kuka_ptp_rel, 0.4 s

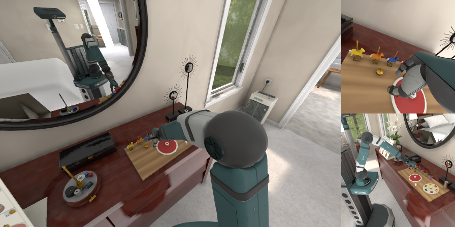R joints -28 17 119 4 22, 521 276 79, -4 24 -97, 98 18 1, 21, tips 15 22 124, 15 72 126, 7 44 74. Torso joints 489. Base. Camera 27 173 675, 80 0 -60, 0 -100 0

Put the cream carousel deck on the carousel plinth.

PTP_REL {A1 11.26, A2 4.11, A3 -5.28, A4 0.80, A5 3.24}
GRIP(21.5)
